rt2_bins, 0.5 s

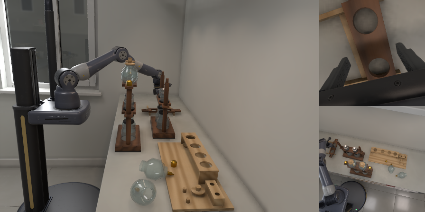R 659 322 904, 17 0 -98, 5 -100 0, 87. Base. Camera 437 -1446 1399, 12 95 -28, 99 -10 5

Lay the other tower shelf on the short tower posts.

0 129 128 116 128 128 126 54 128 128 128
